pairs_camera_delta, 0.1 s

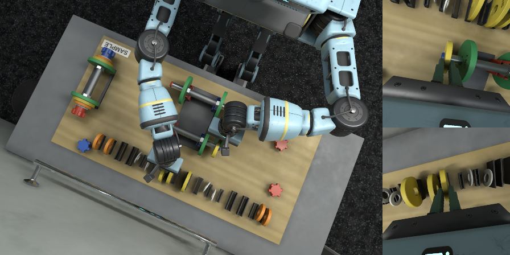R -98 148 1057, -12 40 91, -92 -40 5, 12. L 100 54 1041, -13 41 90, -91 -41 5, 12. Base. Camera 1160, -1 -12 -99

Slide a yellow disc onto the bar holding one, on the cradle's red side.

R: position x=+0 y=+0 z=+1 rotation rx=-0.1 ry=+0.0 rz=+0.0 grip=-12 | L: position x=-17 y=-8 z=-1 rotation rx=-0.2 ry=-0.1 rz=+0.0 grip=-12 | base forward=+0 left=+0 turn_left=+0.0
